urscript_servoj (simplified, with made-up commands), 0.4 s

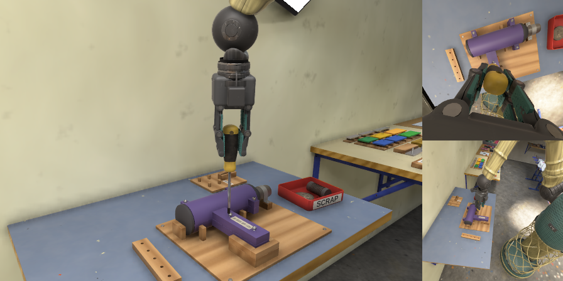R joints 156 14 -11 128 -29 -25 72, 563 -387 231, 4 -8 -100, -88 -48 1, 32. Torso joints 710. Base. Camera 344 240 411, 38 -89 -25, -92 -39 1
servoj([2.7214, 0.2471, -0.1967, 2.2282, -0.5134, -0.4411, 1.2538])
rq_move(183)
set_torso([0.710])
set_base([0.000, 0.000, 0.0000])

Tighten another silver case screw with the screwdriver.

servoj([2.6445, 0.0872, -0.2782, 2.1680, -0.0561, -0.4823, 1.8220])
rq_move(204)
set_base([0.000, 0.000, 0.0001])
